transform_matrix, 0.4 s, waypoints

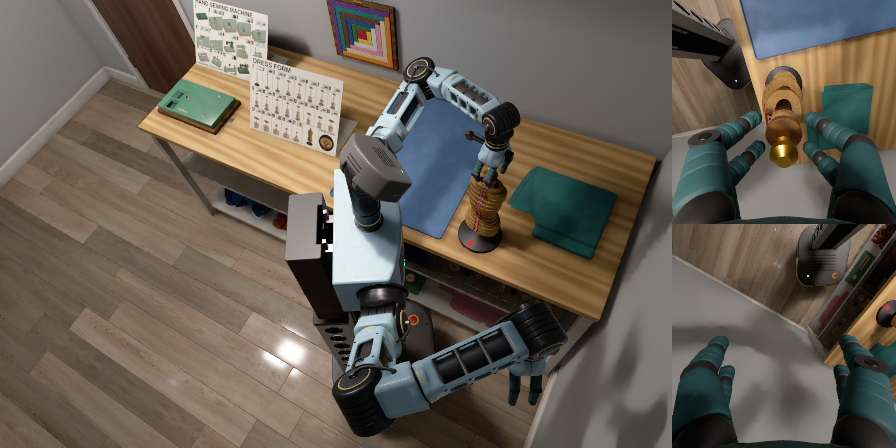R 332 -342 491, 0 0 -100, 0 100 0, 112, tips 19 -66 131, 19 66 131, -19 66 131, -19 -66 131. L 381 220 350, 0 0 -100, 68 74 0, 43, tips 19 29 131, 19 -31 131, -19 -29 131, -19 30 131. Base. Camera 140 -591 1504, -14 51 -85, 99 1 -16
right matrix: -1.000 -0.001 -0.002 0.332 -0.001 1.000 0.001 -0.342 0.002 0.001 -1.000 0.491; gripper: 0.112; thumb: 0.019 -0.066 0.131; index: 0.019 0.066 0.131; middle: -0.019 0.066 0.131; ring: -0.019 -0.066 0.131
left matrix: -0.737 0.676 0.000 0.381 0.676 0.737 0.000 0.220 0.000 0.000 -1.000 0.350; gripper: 0.043; thumb: 0.019 0.029 0.131; index: 0.019 -0.031 0.131; middle: -0.019 -0.029 0.131; ring: -0.019 0.030 0.131
base: 0.000 0.000 0.000

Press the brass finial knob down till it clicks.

left matrix: -0.737 0.676 -0.001 0.395 0.676 0.737 0.001 0.208 0.002 0.000 -1.000 0.379; gripper: 0.030; thumb: 0.019 0.024 0.131; index: 0.019 -0.022 0.130; middle: -0.019 -0.022 0.130; ring: -0.019 0.021 0.130
